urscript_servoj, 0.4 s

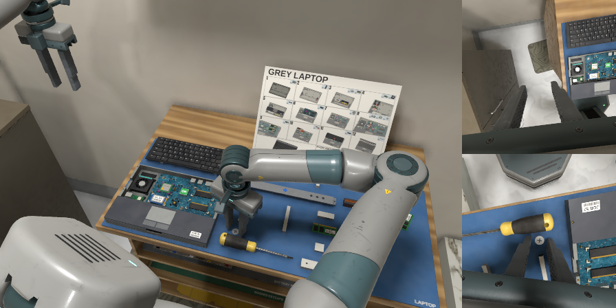R joints 94 38 -96 126 -90 85 -63, 476 -145 854, 0 0 -100, 50 87 0, 32. L joints 125 33 -112 60 116 -103 14, 700 336 1154, 0 0 -100, -19 -98 0, 50. Torso joints 606. Base. Camera -56 -180 1696, 69 6 -72, 8 -100 0
servoj([1.6423, 0.6661, -1.6819, 2.1995, -1.5649, 1.4860, -1.0932]) # right
rq_move(191) # right
servoj([2.1759, 0.5699, -1.9475, 1.0471, 2.0196, -1.7960, 0.2381]) # left
rq_move(156) # left
set_torso([0.606])
set_base([0.000, 0.000, 0.0000])

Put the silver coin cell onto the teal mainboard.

servoj([1.6174, 0.6658, -1.6942, 2.2006, -1.5996, 1.4734, -1.0908]) # right
set_base([0.000, 0.000, 0.0003])
